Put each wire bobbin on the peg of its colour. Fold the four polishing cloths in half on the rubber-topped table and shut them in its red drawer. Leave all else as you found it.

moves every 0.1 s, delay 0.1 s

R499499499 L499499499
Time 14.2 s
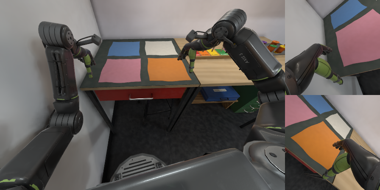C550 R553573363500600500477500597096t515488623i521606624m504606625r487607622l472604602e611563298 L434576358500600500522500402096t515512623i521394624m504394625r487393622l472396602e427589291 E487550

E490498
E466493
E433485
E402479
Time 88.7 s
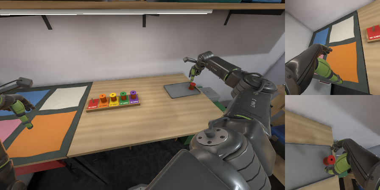C540 R595601420500600500532500595062t515509624i524586626m506585626r490541566l479539560e596554320 L384580315500600500563500422096t515512623i521394624m504394625r487393622l472396602e408592251 E461540

R518513501
R513513500
R508514500501500500500
R503514499
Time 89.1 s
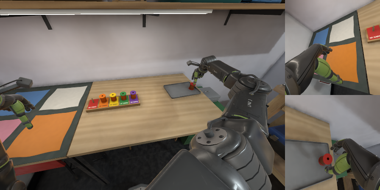C540 R602607421500600500533500595062t515509624i524586626m506585626r490541566l478539560e595556321 L384580315500600500563500422096t515512623i521394624m504394625r487393622l472396602e408592251 E461540

R501513499
R500512499
R499511498
R500508498
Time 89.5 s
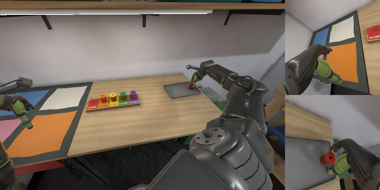C540 R603614422500600500533500595062t515509624i524586626m506585626r490541566l479539560e594557322 L384580315500600500563500422096t515512623i521394624m504394625r487393622l472396602e408592251 E461540

R500503498
R499501498
hold
hold
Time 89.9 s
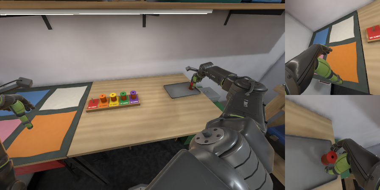C540 R603617422500600500533500595062t515509624i524586626m506585626r490541566l479539560e594558322 L384580315500600500563500422096t515512623i521394624m504394625r487393622l472396602e408592251 E461540

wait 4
R499498498
hold
hold
Rt500506500i500495500m500494500
Rt500512500i500489500m500488500
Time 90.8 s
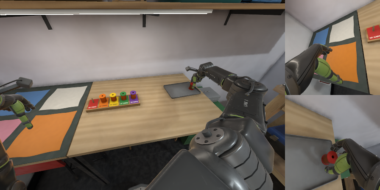C540 R603617422500600500533500595062t515509624i524586626m506585626r490541566l479539560e594558322 L384580315500600500563500422096t515512623i521394624m504394625r487393622l472396602e408592251 E461540

Ri500489500m500488500
Rt500511500i500488500m500487500
Rt500509500i500494500m500494500
Rt500503500i500494500m500495500
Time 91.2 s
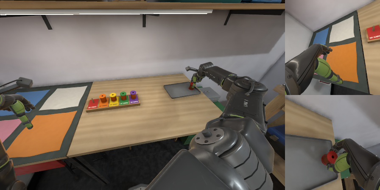C540 R603617422500600500533500595035t515522625i524572626m506571626r490541566l479539560e594558322 L384580315500600500563500422096t515512623i521394624m504394625r487393622l472396602e408592251 E461540

Rt500502499i499497499m500497499
R500498498t501510497i499493498m500493497r500500498l500500498
Rt502519495i499491497m500490496r500500497l501500497
Rt502521494i499490497
Rt502522495i499490498m500490497r500500497l501501497
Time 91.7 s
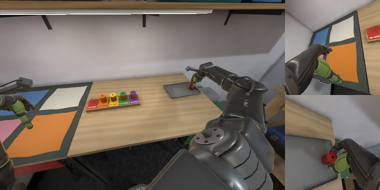C540 R603617421500600500533500595031t515523624i524569625m506568625r490540564l479539558e594558322 L384580315500600500563500422096t515512623i521394624m504394625r487393622l472396602e408592251 E461540

Rr500500497
Rl501500498
Rt501520494i498489497r500500497l500500498
hold
Rm500489496r500501497l500500498
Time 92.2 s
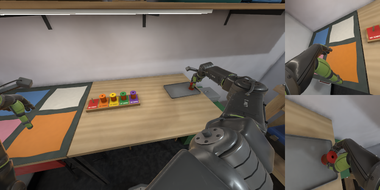C540 R603617421500600500533500595030t515524624i524570625m506569625r490540560l479540554e594558322 L384580314500600500563500422096t515512623i521394624m504394625r487393622l472396602e408592251 E461540

R500495498
R500492498r500501498l500501498
R499486498
R499481498
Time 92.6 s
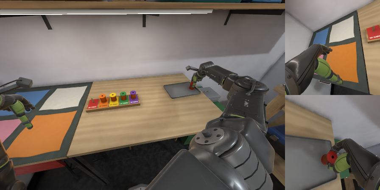C540 R603615421500600500533500595030t515523624i524569625m507568625r490541557l479540552e595557322 L384580314500600500563500422096t515512623i521394624m504394625r487393622l472396602e408592251 E461540

R500475498r499501499l500501499
R499474498
R498474497
R495475497
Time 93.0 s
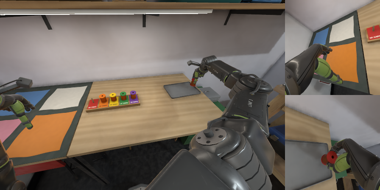C540 R603607421500600500533499595030t515523624i524569625m507568625r490542556l478541551e595555321 L384580314500600500563500422096t515512623i521394624m504394625r487393622l472396602e408592251 E461540

R490477495
R484479493
R479481492
R474484491500499500500
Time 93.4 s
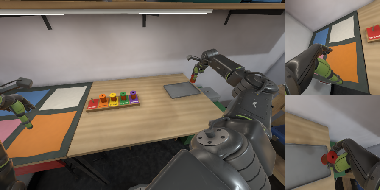C540 R597596420500600501533499595030t515523624i524569625m507568625r490542556l478542551e596553320 L384580314500600500563500422096t515512623i521394624m504394625r487393622l472396602e408592251 E461540

R468488490500496500500
R463493489500494500500
R459497489500493500500
R457497488500493501500
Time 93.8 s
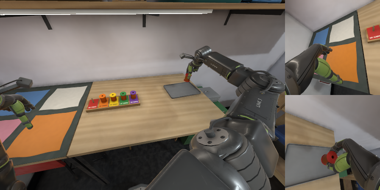C540 R582593416501600501526499596030t515523624i524569625m507568625r490542556l478542551e598551318 L384580314500600500563500422096t515512623i521394624m504394625r487393622l472396602e408592251 E461540

R456497488500493501500
R457498488500493500500
R456498488500492500500
R456498488499492500500
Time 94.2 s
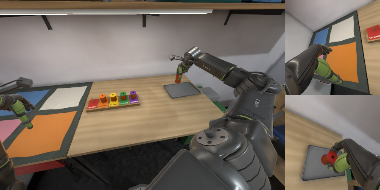C540 R563593411501600501516499599030t515523624i524569625m507568625r490542556l478542551e597552319 L384580315500600500563500422096t515512623i521394624m504394625r487393622l472396602e408592251 E461540

R457498489500492500500
R457499488500492501500
R456498488500493501500
R457498488500493500500
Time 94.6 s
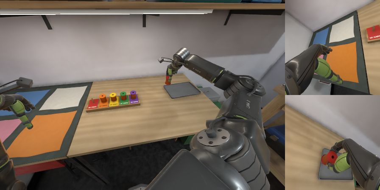C540 R544593406500600501504499600030t515523624i524569625m507568625r490542556l478542551e593557323 L384580315500600500563500422096t515512623i521394624m504394625r487393622l472396602e408592251 E461540

R457498488500492500500
R456498488500492500500
R456498488500492500500
R457498488500492500500
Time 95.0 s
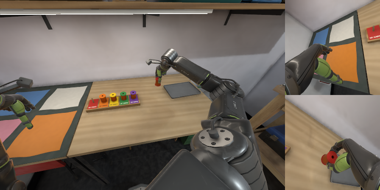C540 R524593402500600501492499600030t515523624i524569625m507568625r490542556l478542551e585565329 L384580315500600500563500422096t515512623i521394624m504394625r487393622l472396602e408592251 E461540

R457498488500493500500
R456499488500493500500
R456498488500492500500
R457498488500492500500
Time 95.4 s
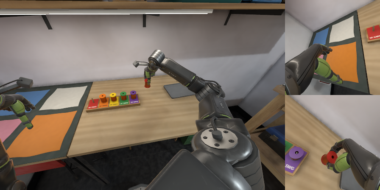C540 R505593397501600500480500598030t515523624i524569625m507568625r490542556l478542551e574571335 L385580314500600500563500422096t515512623i521394624m504394625r487393622l472396602e408592251 E461540

R457498488500493501500
R457498488500493501500
R457498488500492500500
R457498488500492500500
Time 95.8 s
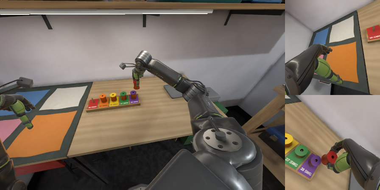C540 R486593392500600500469500595030t515523624i524569625m507568625r490542556l478542551e561574340 L385580314500600500563500422096t515512623i521394624m504394625r487393622l472396602e408592251 E461540

R456498488500493500500
R456498488501493500500
R457498488501492500500t502521495i499490498m499489496r500501500
R458498488500492501500
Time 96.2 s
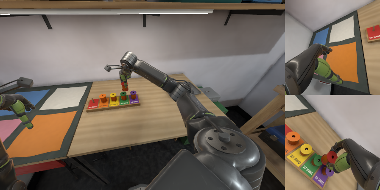C540 R469593388501600500460500592030t515523624i524569625m507568625r490542556l478542551e546574343 L385580314500600500563500422096t515512623i521394624m504394625r487393622l472396602e408592251 E461540

R457498488500493501500
R456498488500493500500
R457498488501492500500
R457498488501492500500e463499494
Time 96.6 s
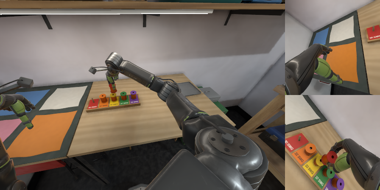C540 R447593383501600500448500585030t515524624i524570625m506568625r490543556l478542551e531573343 L385580314500600500563500422096t515512623i521394624m504394625r487393622l472396602e409592251 E461540

R457498488500493500500
R457498487500493501500
R460499488501493501500
R465499490501494501500
